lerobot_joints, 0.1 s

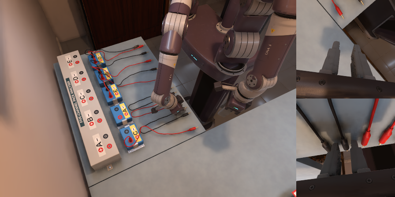R joints -49 66 22 58 -150 -61 28, 248 180 23, -57 0 -82, 0 -100 0, 22. L joints 62 -8 34 135 -158 -25 -134, 178 337 199, 11 -14 -98, -77 -64 1, 25. Torso joints 797. Base. Camera 613 550 870, -24 -49 -84, -90 43 0
{"right_j1.pos": -49.4, "right_j2.pos": 66.4, "right_j3.pos": 21.9, "right_j4.pos": 58.4, "right_j5.pos": -150.1, "right_j6.pos": -61.0, "right_j7.pos": 28.2, "right_grip.pos": 23, "left_j1.pos": 62.3, "left_j2.pos": -8.1, "left_j3.pos": 34.3, "left_j4.pos": 135.0, "left_j5.pos": -157.7, "left_j6.pos": -24.6, "left_j7.pos": -133.5, "left_grip.pos": 27, "t1.pos": 797.2, "forward.pos": 0.0, "left.pos": 0.0, "turn_left.pos": 0.0}

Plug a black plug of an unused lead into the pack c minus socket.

{"right_j1.pos": -49.4, "right_j2.pos": 67.6, "right_j3.pos": 21.7, "right_j4.pos": 57.5, "right_j5.pos": -150.1, "right_j6.pos": -61.0, "right_j7.pos": 28.2, "right_grip.pos": 23, "left_j1.pos": 62.3, "left_j2.pos": -8.0, "left_j3.pos": 34.3, "left_j4.pos": 134.9, "left_j5.pos": -157.7, "left_j6.pos": -24.6, "left_j7.pos": -133.5, "left_grip.pos": 27, "t1.pos": 797.2, "forward.pos": 0.0, "left.pos": 0.1, "turn_left.pos": 0.0}
